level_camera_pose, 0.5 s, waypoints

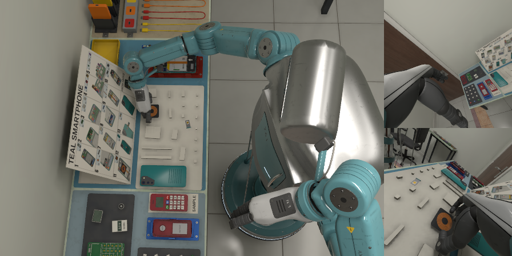R -209 1461 559, 12 99 1, 1 1 -100, 33, tips 15 14 109, 15 80 110, 6 44 74. L 111 813 99, 0 100 0, 97 0 24, 96, tips 15 12 123, 21 -106 124, 4 -106 125. Base. Camera 2296, -3 95 32, 100 4 0
R448865390512599501501501400033t500500500i500500500m500500500 L528703275500600500597500524096t500500500i500500500m500500500 B500500500

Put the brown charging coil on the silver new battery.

R448867390512599501501501400031t500503499i500498499
